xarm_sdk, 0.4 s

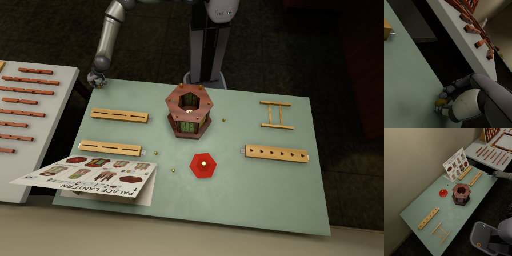R 250 -713 17, 0 0 -100, -9 -100 0, 9, tips 13 29 105, 20 50 105, 6 50 106, -9 34 54. Base. Camera 902 -283 865, -35 6 -93, 15 99 1
arm.set_servo_cartesian([249.7, -713.4, 17.3, 179.7, 0.0, -5.3])
arm.set_gripper_position(93)
arm.move_thumb(13.0, 28.7, 104.9)
arm.move_index(20.1, 49.9, 105.3)
arm.move_middle(5.9, 50.2, 106.0)
arm.move_ring(-8.7, 34.2, 53.9)
base.move(0.0, 0.0, 0.0)

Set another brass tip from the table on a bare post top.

arm.set_servo_cartesian([250.4, -712.5, 32.1, 179.8, -0.1, -5.4])
arm.set_gripper_position(0)
arm.move_thumb(13.8, 41.8, 101.1)
arm.move_index(19.2, 44.4, 103.4)
arm.move_middle(5.4, 43.4, 103.4)
arm.move_ring(-8.7, 34.2, 51.9)
